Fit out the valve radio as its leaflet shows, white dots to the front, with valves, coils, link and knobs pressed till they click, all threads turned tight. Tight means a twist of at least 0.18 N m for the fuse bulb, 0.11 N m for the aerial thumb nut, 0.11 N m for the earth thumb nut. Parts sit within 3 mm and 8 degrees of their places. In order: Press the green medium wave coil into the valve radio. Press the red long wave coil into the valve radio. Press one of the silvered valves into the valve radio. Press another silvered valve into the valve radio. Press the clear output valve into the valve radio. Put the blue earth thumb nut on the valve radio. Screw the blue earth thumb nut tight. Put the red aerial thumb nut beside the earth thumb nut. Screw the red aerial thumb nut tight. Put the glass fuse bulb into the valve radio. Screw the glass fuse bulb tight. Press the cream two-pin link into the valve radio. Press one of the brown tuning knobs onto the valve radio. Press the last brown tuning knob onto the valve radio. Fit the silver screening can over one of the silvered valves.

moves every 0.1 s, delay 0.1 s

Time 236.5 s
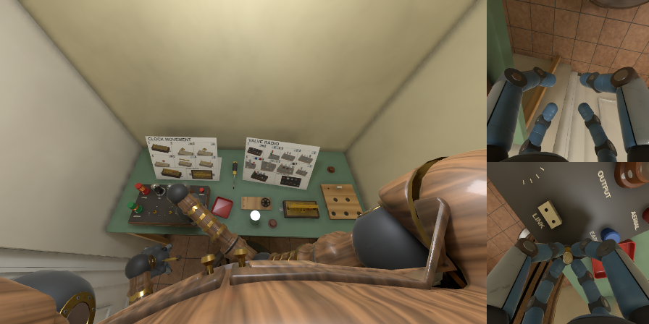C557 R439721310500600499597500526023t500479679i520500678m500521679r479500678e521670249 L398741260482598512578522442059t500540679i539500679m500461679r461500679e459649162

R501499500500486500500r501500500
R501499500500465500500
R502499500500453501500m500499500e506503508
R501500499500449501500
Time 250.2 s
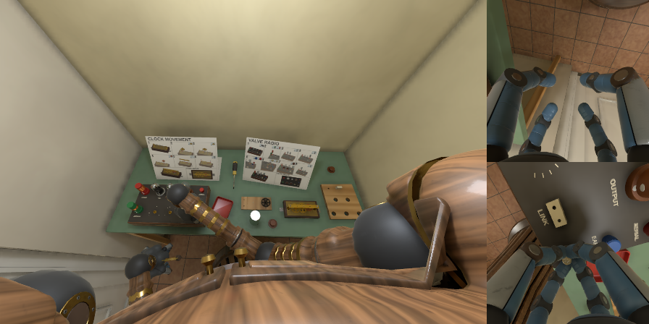C557 R440721310500600500591500541006t500486678i511495677m506512677r487508677e527672257 L399741260482598512578522442059t500540679i539500679m500461679r461500679e459649161

Rt503525483m478469474
R501498498500502500500t503525483i472518478
R501498497500504500500t503525483m479469475
R501498497500506500500t503525483
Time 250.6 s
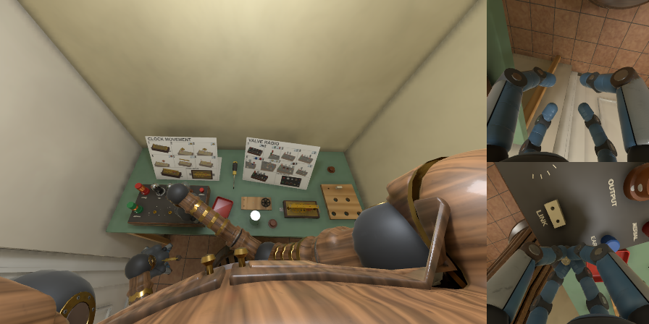C557 R439721311500600500592500540006t500486678i511499677m504512677r485508678e526672257 L399741259482598512578522442059t500540679i539500679m500461679r461500679e459649161

R501498497500506500500t503526483i473518479
R501498497500506500500t503526483
R501498497500507500500t503526483
R501498497500507500500t503526482
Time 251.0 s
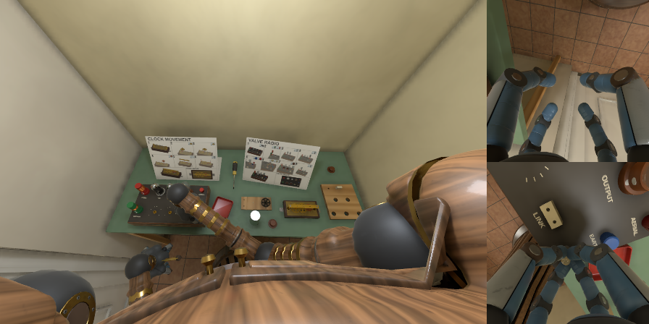C557 R439721311500600500595500532006t500486678i511499677m504512677r486509678e526672257 L398741259482598512578522442059t500540679i539500679m500461679r461500679e459649161

R501498497500507500500t503526482
R501498497500506500500t503526482
Rt503526482
Rt503526482i474518479
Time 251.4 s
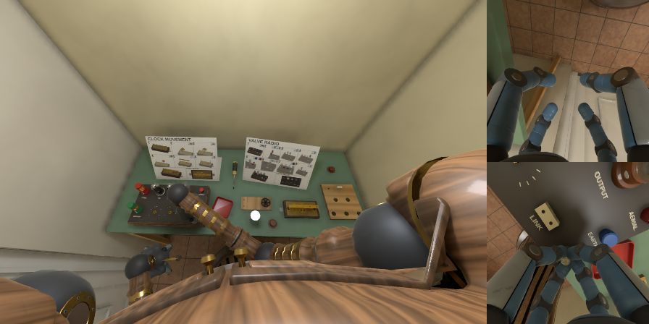C557 R440721311500600500597500524006t500486678i511499676m504512677r486509677e526672257 L398741259482598512578522442059t500540679i539500679m500461679r461500679e459649161

Rt503526482
Rt503526481
Rt502516490i482508488m489479486r523483485
Rt500504498i498496499m503495498r504498498
